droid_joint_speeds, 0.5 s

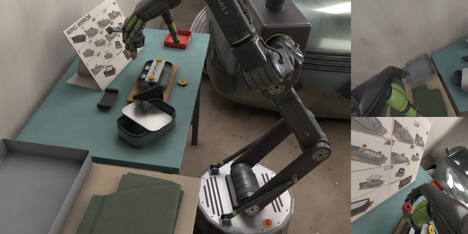R joints 101 34 -123 82 -102 93 -41, 532 -321 911, -1 0 -100, -3 -100 0, 19, tips 15 29 124, 24 62 125, 6 63 125, -10 42 57, -22 42 51. L joints 126 54 -68 75 84 -110 19, 459 382 1353, 0 0 -100, -100 0 0, 96, tips 15 12 123, 21 -106 124, 4 -106 125, -13 -107 122, -28 -104 102. Torso joints 428. Base. Camera 480 1217 1791, -7 -77 -63, -100 9 1

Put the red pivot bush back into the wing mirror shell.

[0.35, 0.33, -0.12, 1.06, -0.51, -0.29, -0.49, 0.96, 0.000, 0.004, -0.002, -0.002, -0.002, -0.001, 0.001, -0.002, 0.000, -0.002, 0.001, -0.002, 0.000, 0.000, 0.000, 0.00, 0.00, 0.00, 0.00, 0.00, 0.00, 0.00, 0.00, 0.000, 0.000, 0.000, 0.000, 0.000, 0.000, 0.000, 0.000, 0.000, 0.000, 0.000, 0.000, 0.000, 0.000, 0.000, 0.001, 0.000, 0.000, 0.000]
